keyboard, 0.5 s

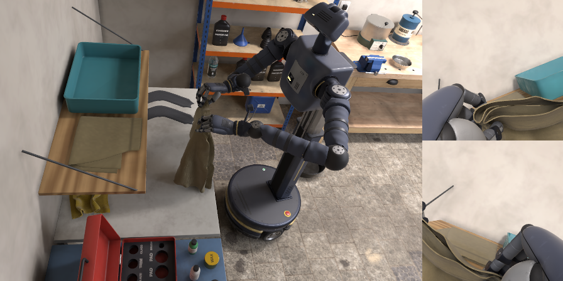R 87 986 1121, -53 73 -44, -78 -62 -8, 0, tips 15 34 125, 20 49 125, 3 48 126, -12 47 122, -27 61 109. L 101 987 989, -61 73 31, 78 61 9, 0, tips 23 -55 118, 21 -71 125, 4 -44 124, -12 -55 122, -27 -87 110. Base. Camera 2204, 10 73 68, 99 -13 0

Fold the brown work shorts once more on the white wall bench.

R> r43 L> r43
